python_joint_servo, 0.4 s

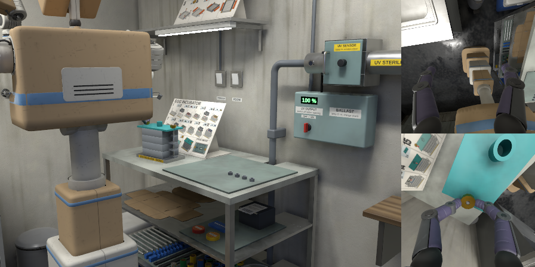R joints 107 6 126 70 59 28 63, 464 -478 178, 0 0 -100, -63 77 0, 22, tips 0 -20 145, 0 19 145. L joints 142 1 -128 82 -62 54 -103, 431 124 398, 1 0 -100, -1 -100 0, 126, tips 0 75 146, 0 -74 147. Torso joints 636. Base. Camera -1263 429 458, 80 -58 -18, -59 -81 -1
right.servo_j([1.874, 0.099, 2.205, 1.215, 1.024, 0.489, 1.097])
right.gripper.move(0.022)
right.move_thumb(0.000, -0.020, 0.145)
right.move_index(0.000, 0.019, 0.145)
left.servo_j([2.472, 0.023, -2.238, 1.431, -1.074, 0.950, -1.803])
left.gripper.move(0.126)
left.move_thumb(0.000, 0.075, 0.146)
left.move_index(0.000, -0.074, 0.147)
torso.move(0.636)
base.move(0.000, 0.000, 0.000)

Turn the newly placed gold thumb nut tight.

right.servo_j([1.879, 0.099, 2.207, 1.223, 1.026, 0.490, 1.296])
right.gripper.move(0.005)
right.move_thumb(0.000, 0.008, 0.131)
right.move_index(0.000, -0.022, 0.121)
left.servo_j([2.475, 0.022, -2.236, 1.433, -1.077, 0.953, -1.801])
torso.move(0.635)
